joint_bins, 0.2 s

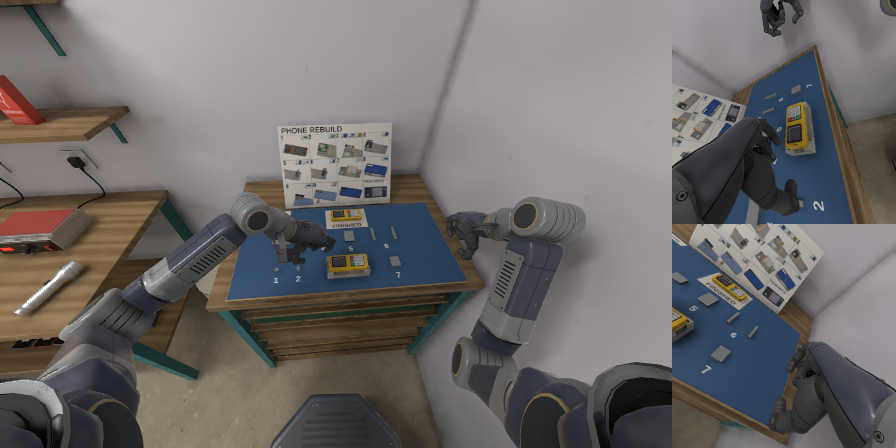R joints 31 32 -7 112 21 -109 -14, 468 -316 147, 0 1 -100, 100 6 0, 25, tips 16 19 107, 16 75 107, 6 43 74, -10 40 66, -21 39 59. L joints 39 59 -74 99 68 -71 -13, 473 49 98, 0 0 -100, -46 89 0, 36, tips 15 -12 112, 15 -82 112, 6 -43 74, -10 -40 63, -21 -39 59. Torso joints 565. Base. Camera 113 -2 607, 69 -1 -72, -2 -100 0

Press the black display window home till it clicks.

128 128 128 128 128 128 128 67 128 128 128 128 128 128 128 128 128 128 128 128 128 128 128 160 120 125 164 93 114 185 96 128 128 128 128 128 128 128 128 128 128 128 129 128 128 128 128 128 128 128
